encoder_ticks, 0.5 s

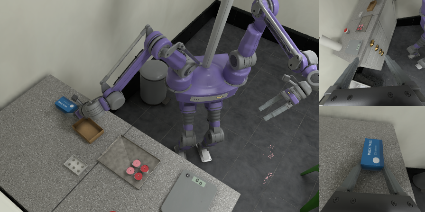R joints 59 35 127 -43 76 -96, 105 -780 19, -55 -55 -63, -71 71 0, 59. L joints 11 -3 93 51 88 47, 402 72 231, 9 -76 -65, -86 27 -43, 80. Torso joints 276. Camera 1020 -533 1172, -60 14 -79, 17 98 4
2723,2442,3488,1556,2912,955,59,2171,2019,3103,2628,3049,2580,80,276

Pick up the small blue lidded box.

2725,2421,3456,1555,2915,957,53,2161,2021,3106,2628,3049,2587,80,276
